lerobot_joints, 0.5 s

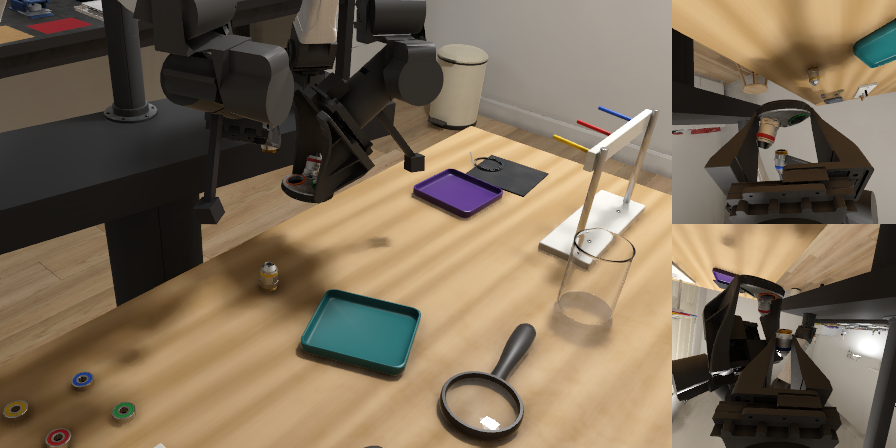R joints 26 29 83 67 27 -93, 364 -3 165, -38 81 -45, -88 -46 -7, 21. L joints 22 24 100 44 39 -78, 388 51 100, -18 -77 -62, 97 -26 4, 69. Camera 982 -435 510, -63 57 -52, 64 77 6
{"right_j1.pos": 26.2, "right_j2.pos": 28.8, "right_j3.pos": 83.2, "right_j4.pos": 66.5, "right_j5.pos": 26.9, "right_j6.pos": -92.9, "right_grip.pos": 29, "left_j1.pos": 22.4, "left_j2.pos": 24.0, "left_j3.pos": 100.4, "left_j4.pos": 43.8, "left_j5.pos": 39.0, "left_j6.pos": -78.1, "left_grip.pos": 92}

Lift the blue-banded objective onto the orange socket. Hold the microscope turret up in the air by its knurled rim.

{"right_j1.pos": 26.7, "right_j2.pos": 31.7, "right_j3.pos": 79.1, "right_j4.pos": 73.1, "right_j5.pos": 25.9, "right_j6.pos": -104.9, "right_grip.pos": 15, "left_j1.pos": 22.8, "left_j2.pos": 29.4, "left_j3.pos": 90.4, "left_j4.pos": 60.3, "left_j5.pos": 37.8, "left_j6.pos": -95.2, "left_grip.pos": 79}
